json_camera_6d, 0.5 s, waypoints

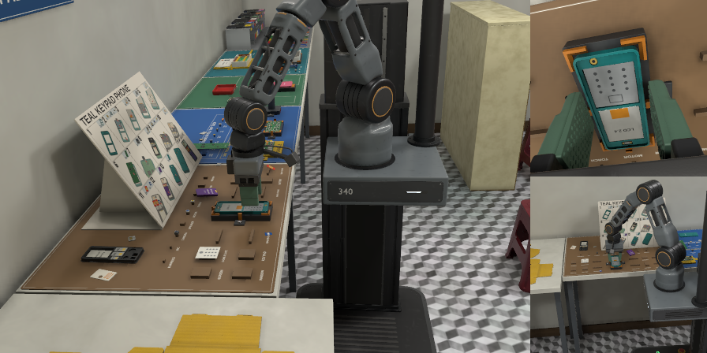R -31 41 1191, 6 91 41, -10 42 -90, 47. Base. Camera 580, -6 -91 -41
{"arm": {"position": [-0.031, 0.041, 1.191], "rotation": [0.993, -0.009, -0.116, -0.102, 0.417, -0.903], "gripper": 0.047}, "base": [0.000, 0.000, 0.000]}

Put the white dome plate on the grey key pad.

{"arm": {"position": [-0.108, 0.098, 1.062], "rotation": [0.992, -0.006, -0.124, -0.110, 0.418, -0.902], "gripper": 0.054}, "base": [0.000, 0.000, -0.001]}
